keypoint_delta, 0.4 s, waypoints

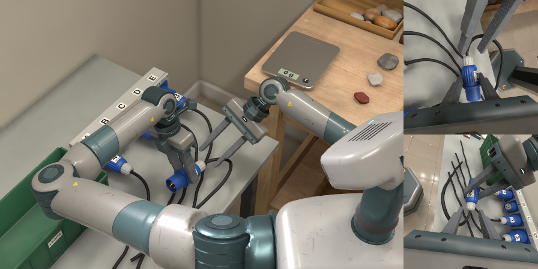R 16 1262 1077, -65 72 -24, -65 -36 67, 49. L -52 1282 1026, 24 96 -11, 70 -25 -66, 48. Camera 2072, -1 74 68, 100 1 0

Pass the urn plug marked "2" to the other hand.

R474532491493494502504500493 L500500499494502507508497494
